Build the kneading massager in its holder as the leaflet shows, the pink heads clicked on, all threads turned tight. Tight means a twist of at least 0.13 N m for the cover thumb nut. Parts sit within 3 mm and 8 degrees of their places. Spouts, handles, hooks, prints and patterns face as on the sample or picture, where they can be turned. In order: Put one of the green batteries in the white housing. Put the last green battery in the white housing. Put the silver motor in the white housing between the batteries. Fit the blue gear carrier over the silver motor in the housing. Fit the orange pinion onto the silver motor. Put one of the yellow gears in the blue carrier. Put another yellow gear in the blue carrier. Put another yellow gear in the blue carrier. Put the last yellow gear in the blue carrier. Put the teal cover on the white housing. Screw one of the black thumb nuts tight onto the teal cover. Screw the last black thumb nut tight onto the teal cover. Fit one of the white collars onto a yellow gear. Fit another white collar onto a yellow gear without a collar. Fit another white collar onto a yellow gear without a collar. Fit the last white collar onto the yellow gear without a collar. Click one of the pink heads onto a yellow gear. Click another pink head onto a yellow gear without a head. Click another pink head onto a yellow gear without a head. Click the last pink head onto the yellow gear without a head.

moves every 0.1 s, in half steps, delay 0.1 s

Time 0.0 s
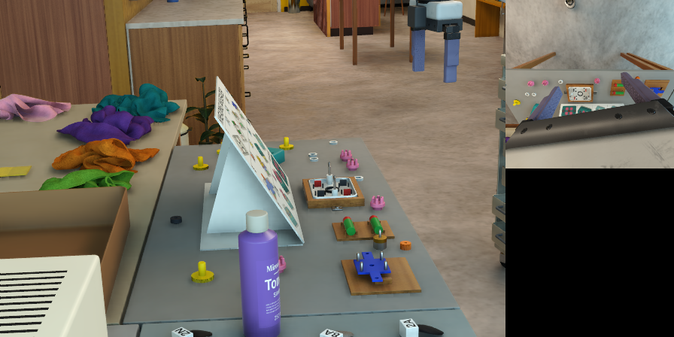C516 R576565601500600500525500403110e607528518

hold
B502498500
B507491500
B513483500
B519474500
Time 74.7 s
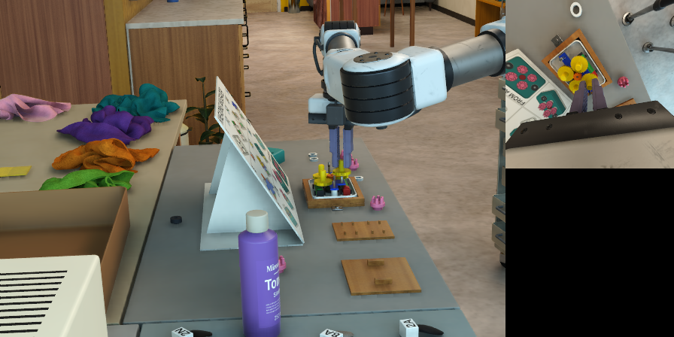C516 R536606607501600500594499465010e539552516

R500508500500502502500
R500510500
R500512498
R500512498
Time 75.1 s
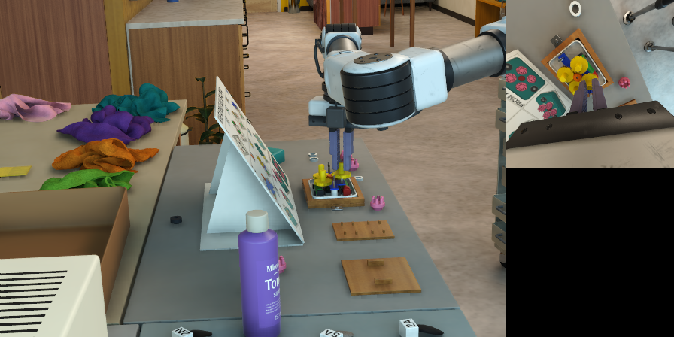C516 R536608607500600500594500465010e540552516

R500512500
R500512500
R500512500
R500510500500500500510
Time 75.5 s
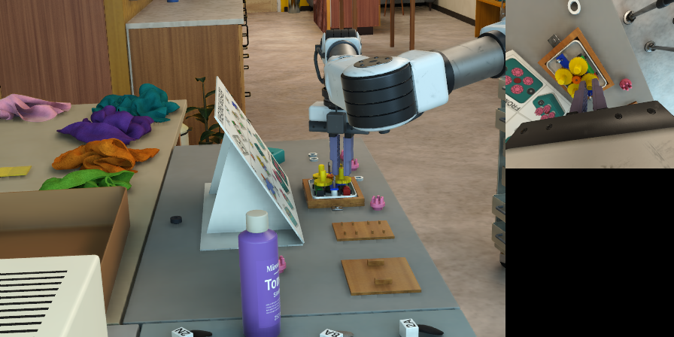C516 R536611607500600500594500465010e540553516

R500504500
hold
hold
hold
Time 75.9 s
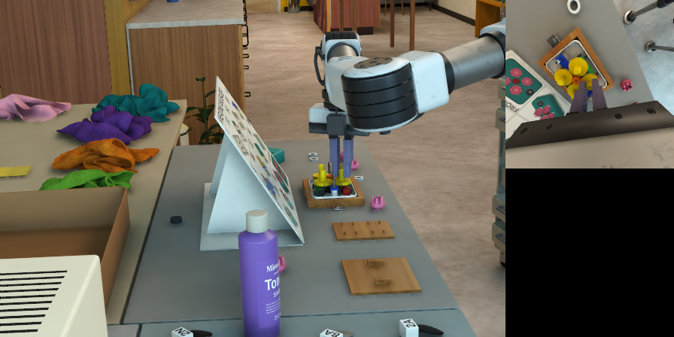C516 R536611607500600500594500465020e540554516

hold
R500498500
hold
hold
hold
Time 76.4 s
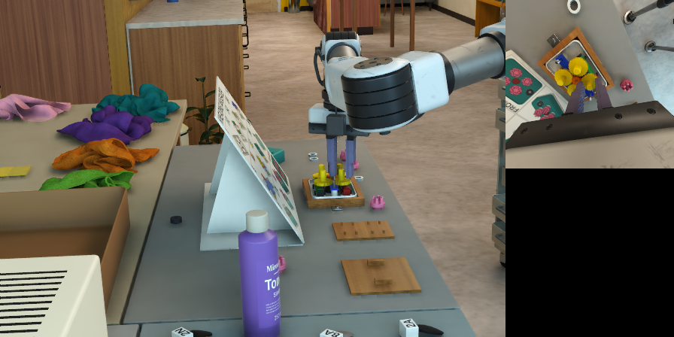C516 R536611607500600500594500465020e540553516

R499482504
R494464511
R479464534500502500500
R463476561500504500500
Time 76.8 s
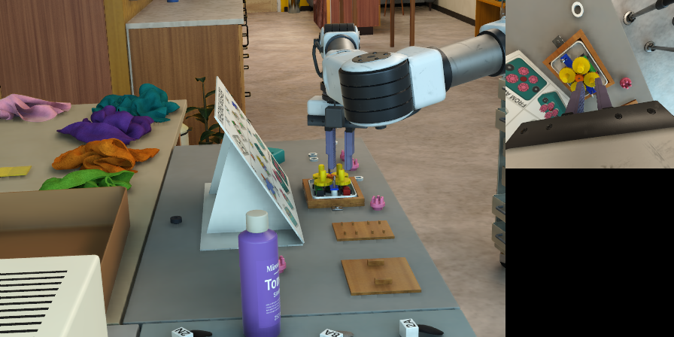C516 R535607608500600500594500465020e539552517

R445490586500506500500e462496591
R435500600500506500507e464500601
R433504606500508500500e469500608
R433504608500508500500
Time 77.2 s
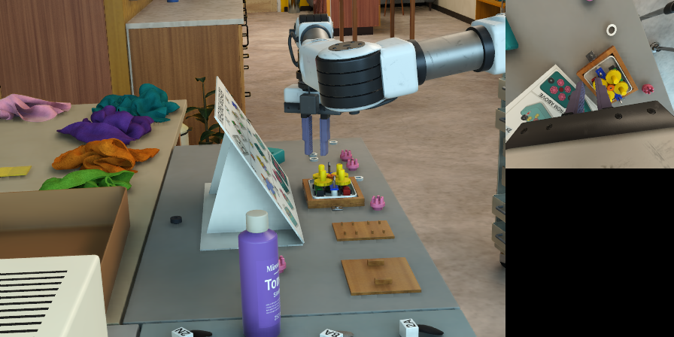C516 R522605629500600500592500460020e531550539

R433506608500508502500
R431506609500508502500
R431504609500510502500
R431504609502510502500
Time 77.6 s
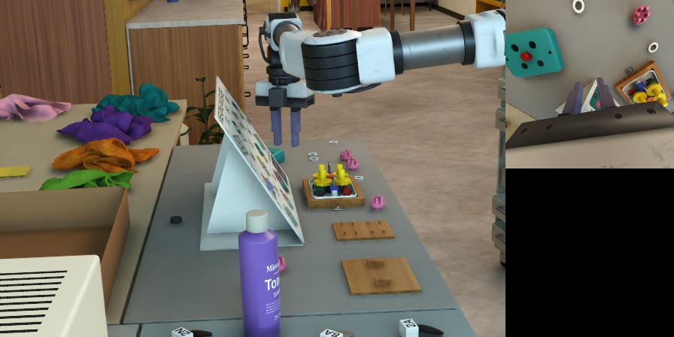C516 R508606651500600499589499455027e528548563

R434506604502508502500
R440508593500506502500
R457516570500506502500
R471520545
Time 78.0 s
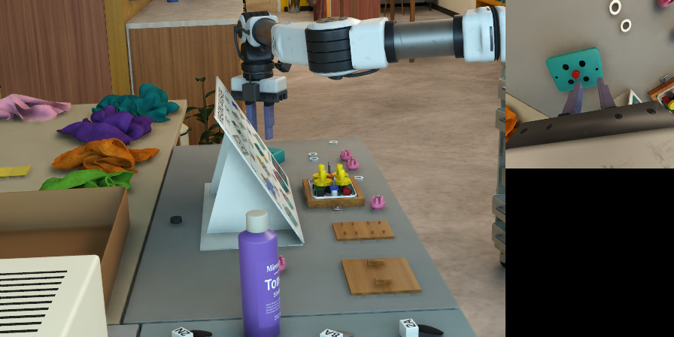C516 R497608669500600499587500450027e532546587

R485516519
R493508507
R498502500
hold
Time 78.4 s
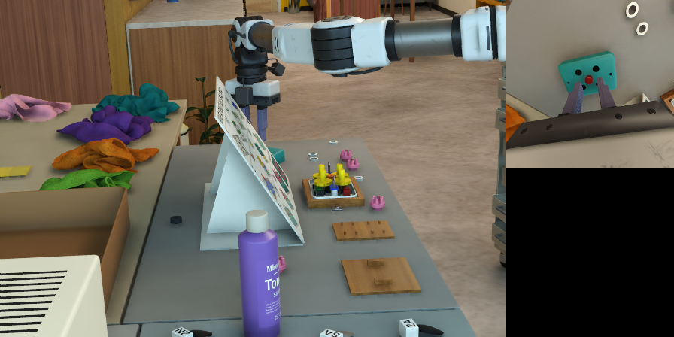C516 R495610672499600499586500450027e534547591

R500502500
R498510500
R498520500
R500524500
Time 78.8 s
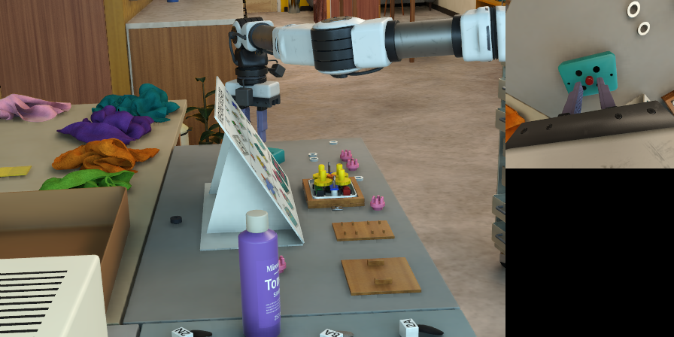C516 R494611672499600500586501450027e534547591

R500522500
R500514500
R500508500
hold
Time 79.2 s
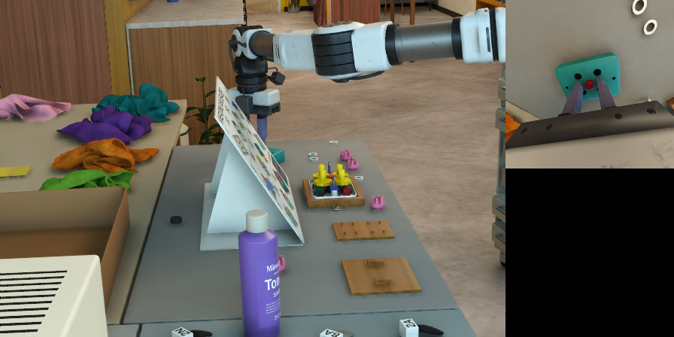C516 R494615672499600500586501450027e534549591

hold
R500500500502500500481
hold
hold
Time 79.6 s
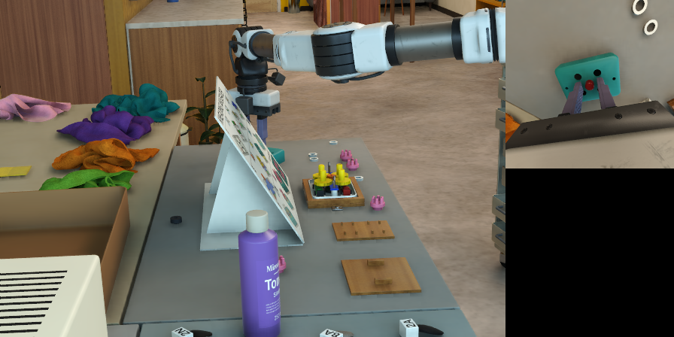C516 R494615672499600500586501450022e534550591

hold
hold
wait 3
R511480492498506500500
R525462480500512500500
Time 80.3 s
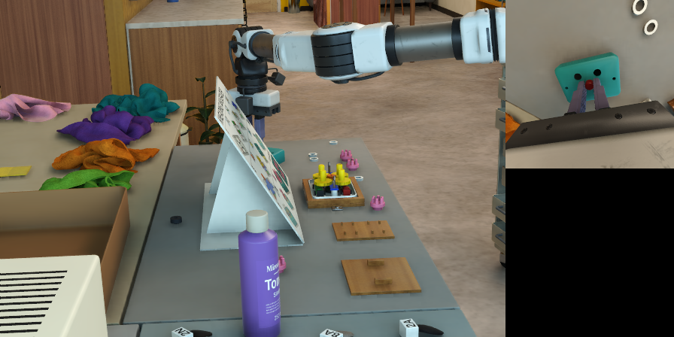C516 R495615672499600500586501449015e534549590

R551450455500526500500
R576454431500538500500e473494397
R589458412500548498500
R589460400500552498500
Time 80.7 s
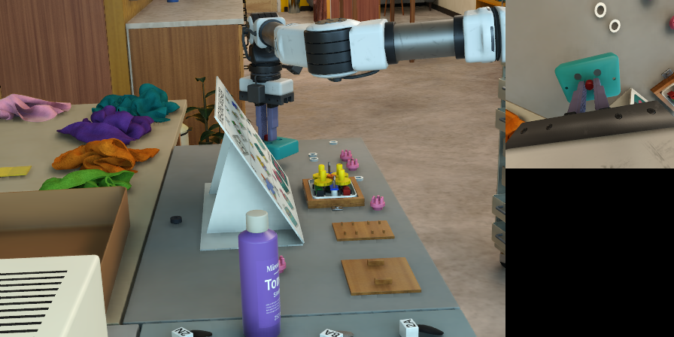C516 R507606662498600501574502433015e529547570

R581458391500554498500
R572460383500554498500
R559460377498554498500
R550464374498554498500
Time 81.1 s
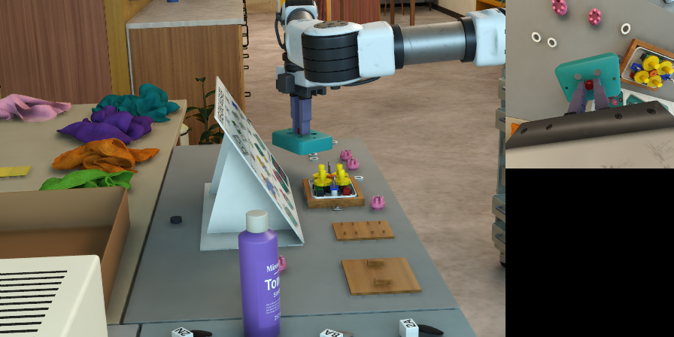C516 R523598639499600501544501410015e529544545

R540472376498554498500e529496380
R532486385500550498500
R522518415498538498500
R514550449498524498500
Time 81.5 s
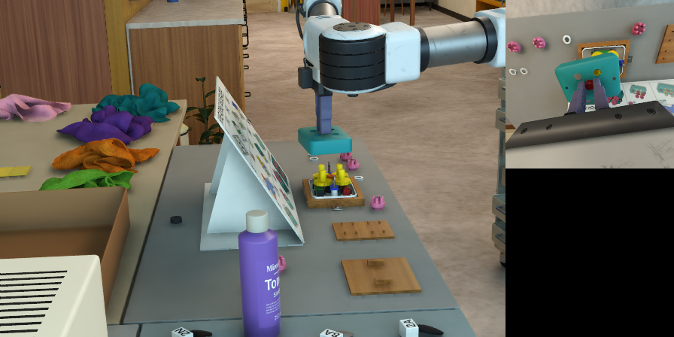C516 R531593615500600501510501400015e535544523

R505562479
R501556492500504500500
R500534500
R500514500
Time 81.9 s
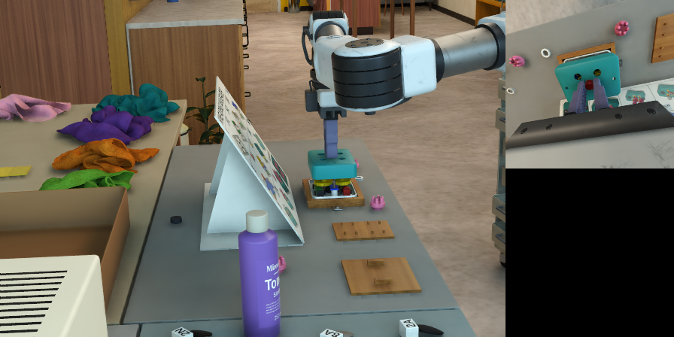C516 R532605611501600500502500400015e537549521

hold
hold
hold
R500502500
R500508502
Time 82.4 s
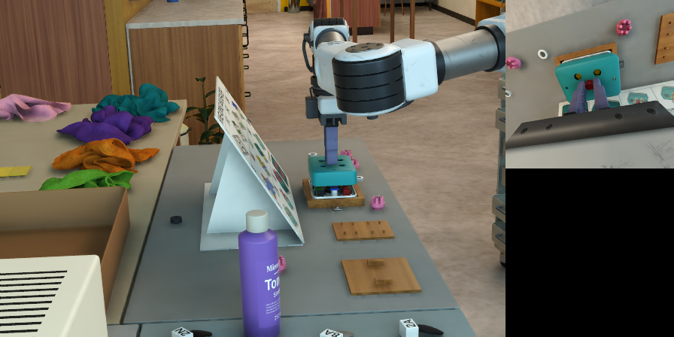C516 R532606611500600500502500400015e537549521

R500510502
R500510500
R500510500
R500510500
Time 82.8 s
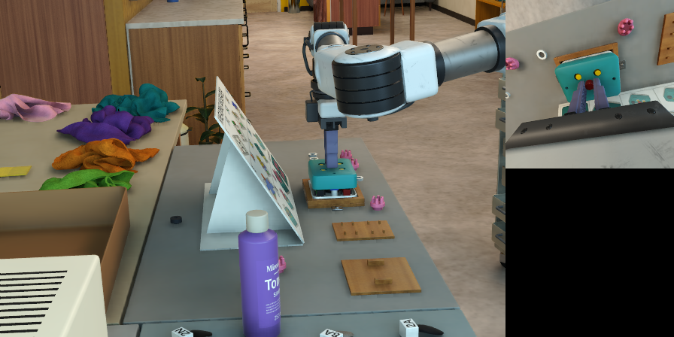C516 R532608611500600500502500400015e537550521

R500510500
R500510500
R500510500
R500510500500500500510
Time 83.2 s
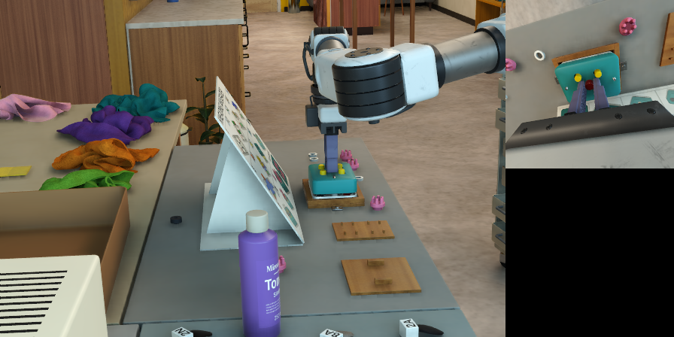C516 R532610611500600500502500400015e537551521

R500506500500500500505
R500500500
hold
hold
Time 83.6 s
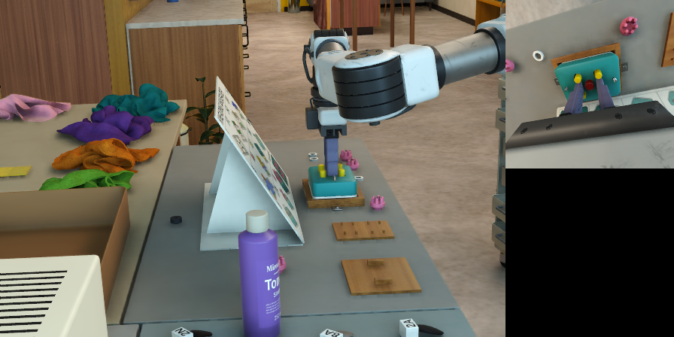C516 R532610611500600500502500400025e537551521

hold
hold
hold
R499480494500498500500e501498496
R497462484500494500500
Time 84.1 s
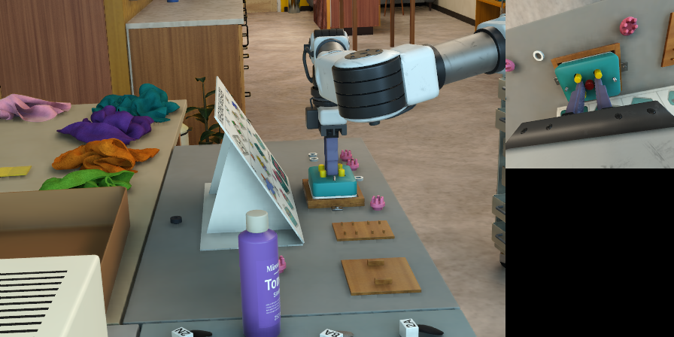C516 R532609611500600500503500400020e537551520

R496464452500480500500
R494480418500464500500
R491498386500444500500
R489508372500430500512e585514389
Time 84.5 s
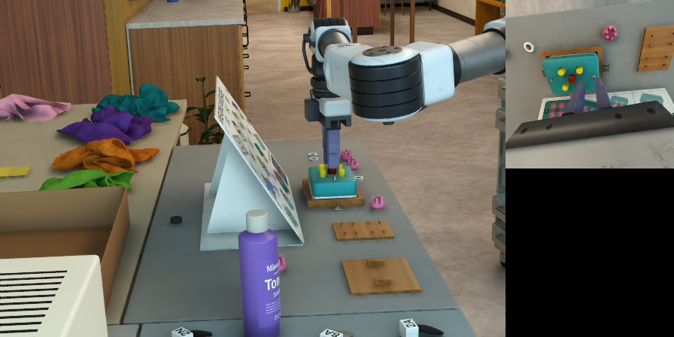C516 R531604596500600501526500403020e545549507

R488514366500422500500
R486514365500418500500
R480512366498418498500
R472512367498418498500
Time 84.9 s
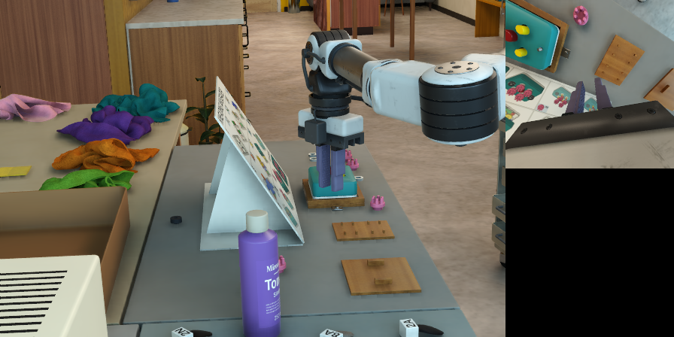C516 R528607572500600501569501428024e561551490

R464512370498418500500e588510447
R458514371500418500500e580512458
R449514377500418500500e562512471
R439514378498418500500e540506483
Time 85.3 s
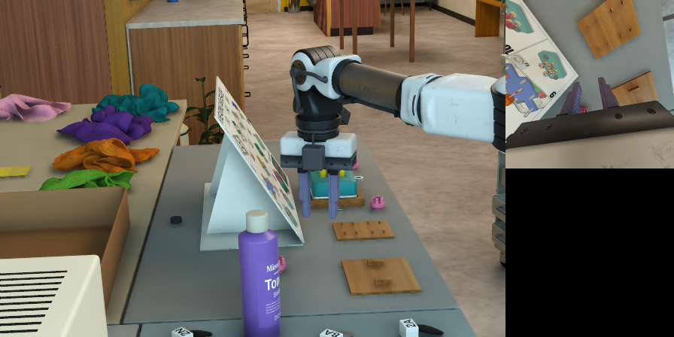C516 R519610542500600501599500485032e582554477

R430512386498418500500e519506493
R421512391498420500500e498508502
R415512403500426500500
R417514416498436500500
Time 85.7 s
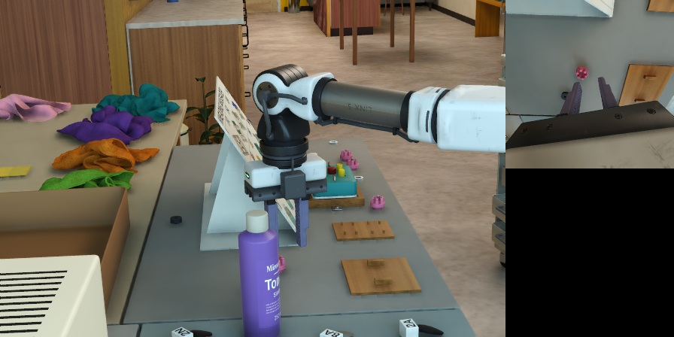C516 R504612520501600500591499541032e583555477

R435520440498452502500
R457524462498470502500
R479518483
R491506495500496500500
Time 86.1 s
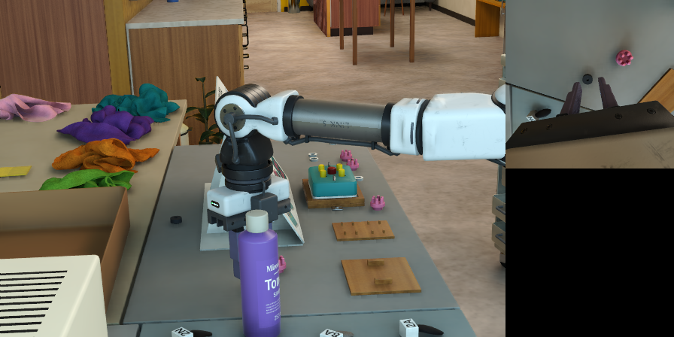C516 R494617510500600500578500562032e579556479

hold
hold
hold
R500500502
hold
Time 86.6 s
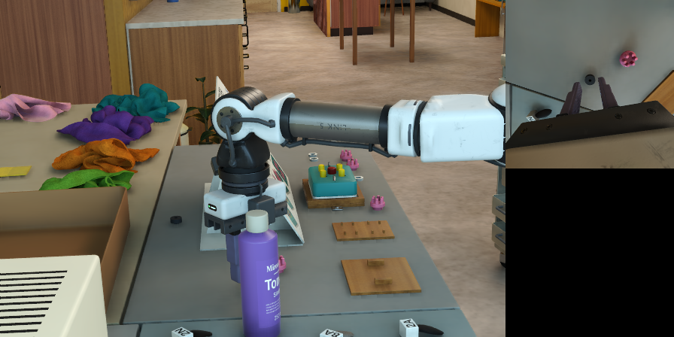C516 R494616510500600500578500562032e579556480

R501500504
hold
hold
hold
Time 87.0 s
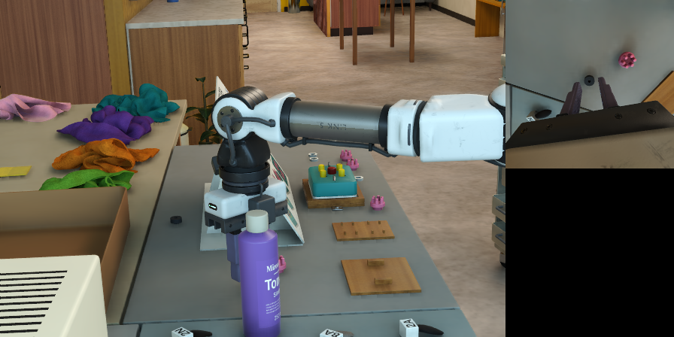C516 R494616511500600500578500562032e578556480

R500510500
R500520498
R500524498
R500520500
R500512500498502502500
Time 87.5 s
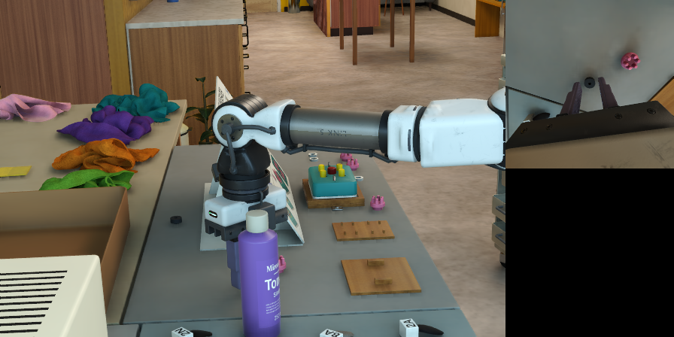C516 R494620511500600500578500562032e579558480

R500508500
R500504500500500500500
hold
hold
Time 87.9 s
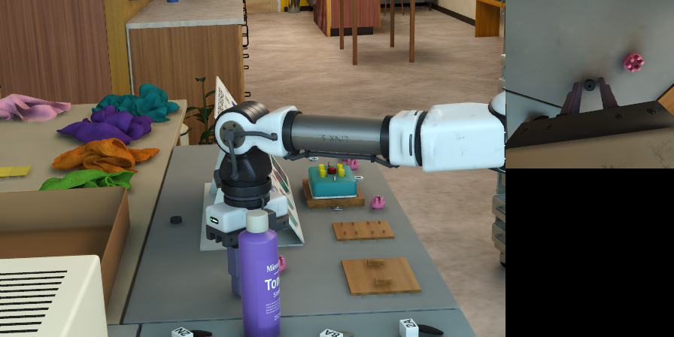C516 R494622511500600500578500562032e579559480

R500500500500500500478
hold
hold
hold
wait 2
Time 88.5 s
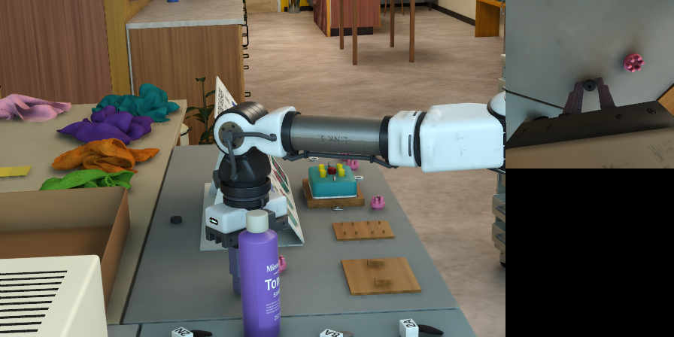C516 R494622511500600500578500562019e579559480

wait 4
R500500498
hold
hold
hold
R507480505500496500500
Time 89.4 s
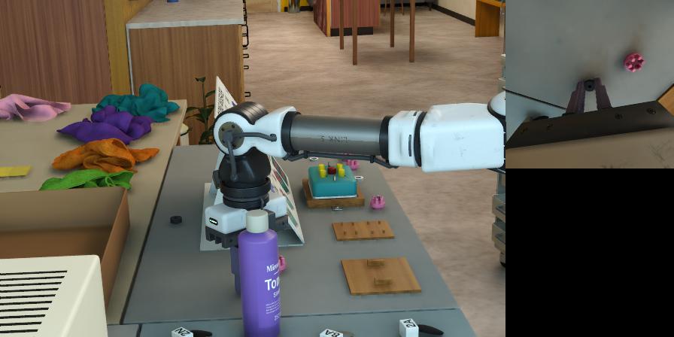C516 R494622511500600500578500562019e579559480

R516462513500490500500
R542456534500474500500
R568464554500458500500e534508486
R584476569500440500500
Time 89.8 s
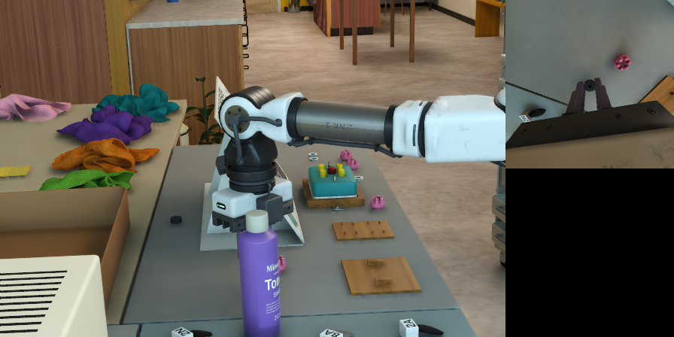C516 R499615515499600500570501571019e583557478

R588484579502428500500
R581488588502422498500
R575488595502420498500e500508502
R564488603500420498500e479492506
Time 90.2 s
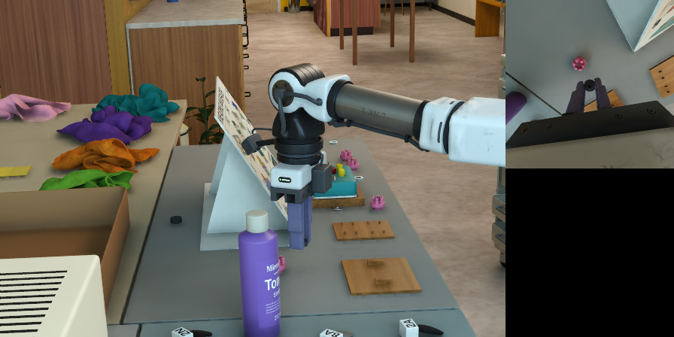C516 R516611532499600500527500596019e588561477

R556488608500420498500e458490515
R548488616500420500500e439480522
R538488619502420500500e426488533
R528486621502420500500e412486545
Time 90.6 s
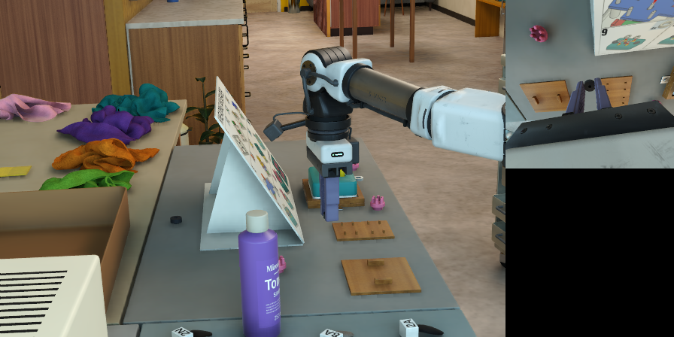C516 R527609551500600500479500598019e581559479

R520486622502420500500e402482559
R514486623500420500500e397484574
R508488624502420500500
R505492617502426500500
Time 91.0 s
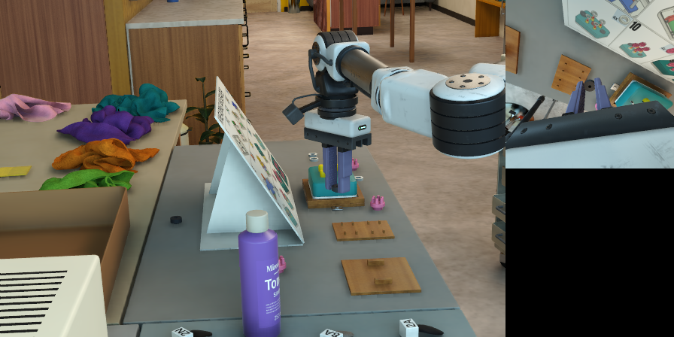C516 R531606576500600500430500572019e561555491

R503494605502436500500
R501504579500454500500
R500514551500470500500
R500514524
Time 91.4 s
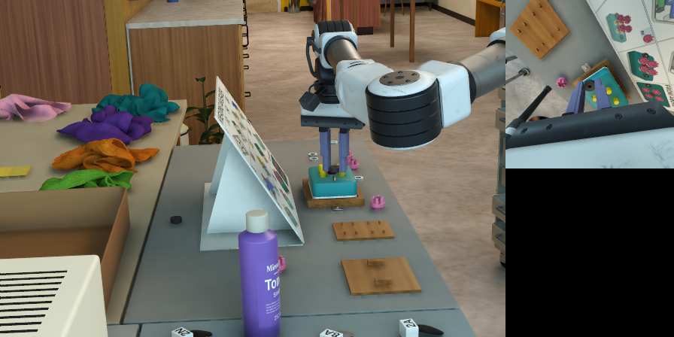C516 R532606598500600500405500532019e544558510

hold
hold
hold
R500502498
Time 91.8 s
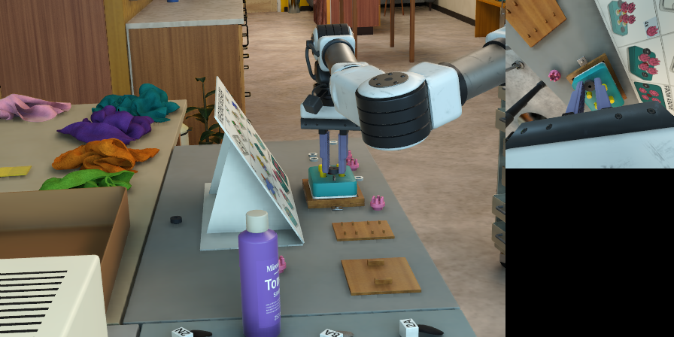C516 R532607600500600500404500529019e544558511

R500506498
R500510500
R500510500
R500510500
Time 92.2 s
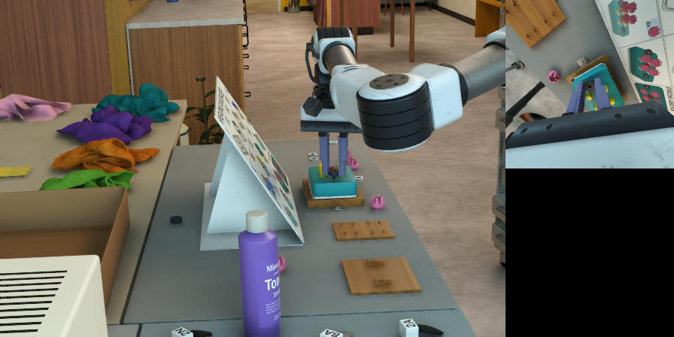C516 R532609600500600500404500529019e544559511

R500510500
R500510500
hold
hold
R500504500500528500500
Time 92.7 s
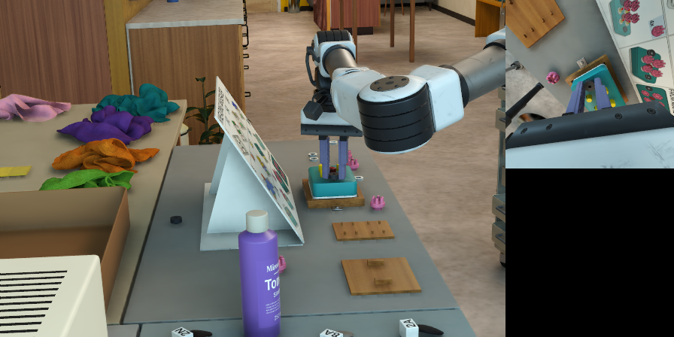C516 R532610600500600500404500529019e544559511

R500504500500558500500
R500504500500586500500e498488498
R500504500500600500500
R500504500500610500500
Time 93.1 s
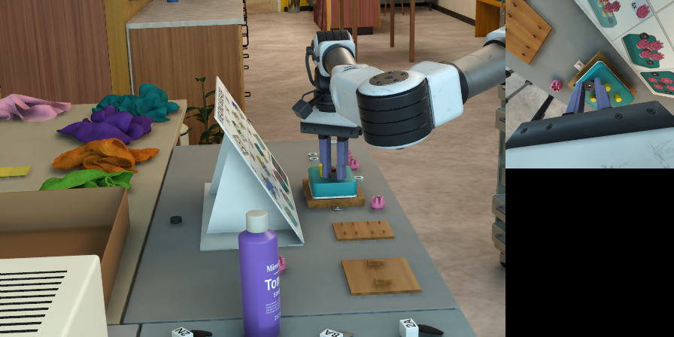C516 R532610600500600500425500567019e544557510

R500504500500612500500
R500502500500612500500
R500502500500612500500
R500502500500612502500e499484496
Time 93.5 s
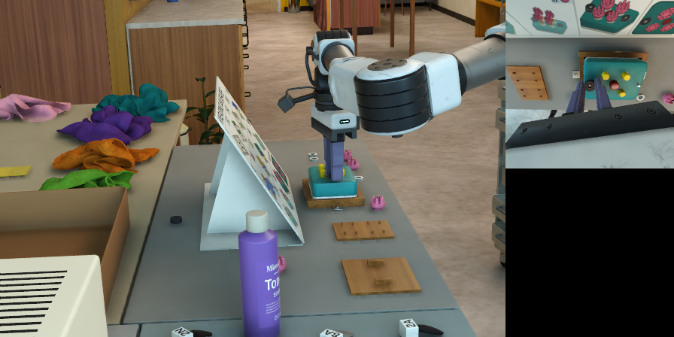C516 R532610600500600500493500600019e543551510

R500502500500612502500
R500502500500612500500
R500502500500612500500
R500502500500612500500
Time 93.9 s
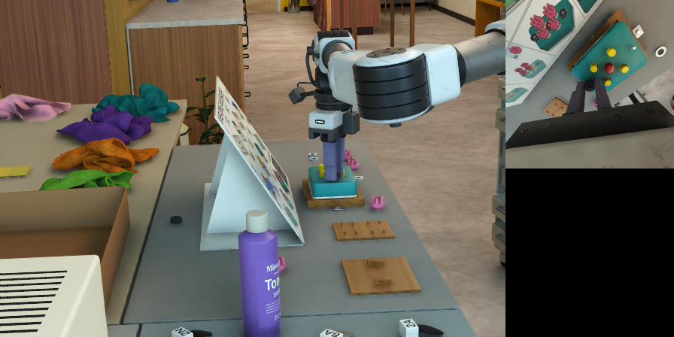C516 R532610600500600501566500575019e543548510

R500502500500612500500e498490502
R500502500500610500500
R500502500500610500500
R500502500500612502500
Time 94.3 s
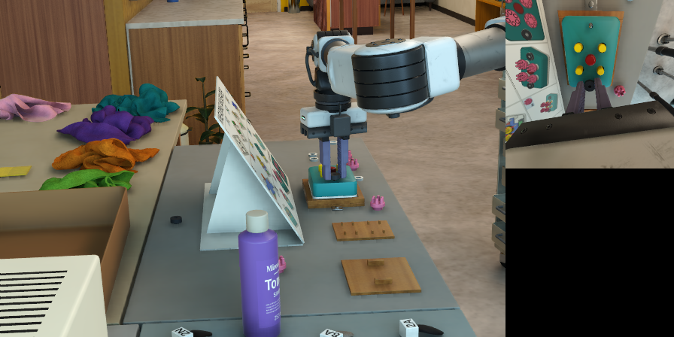C516 R532610600500600501600500507019e542545510

R500502500500612502500
R498502500500610502500
R498502500500610502500e499492504
R498502500500612502500
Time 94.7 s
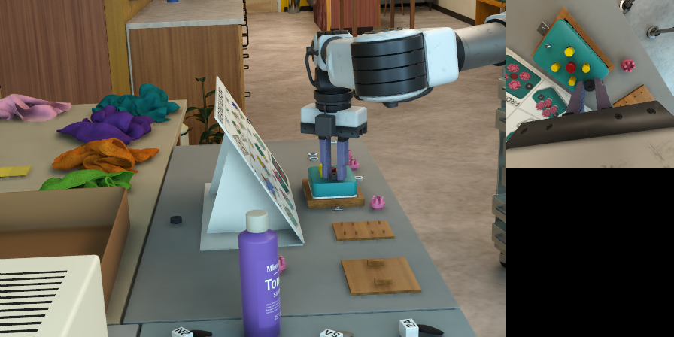C516 R532610600501600501576500435019e542542510

R498502500500612502500
R498502500500610502500
R498502500500610502500
R498502500500612502500e500494500
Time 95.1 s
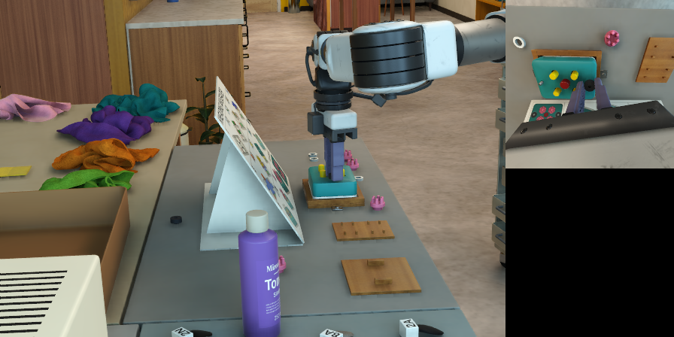C516 R532610600500600500517500401019e542540511

R498502500500612502500
R498502500500610500500
R498502500500610500500
R498502500500612502500
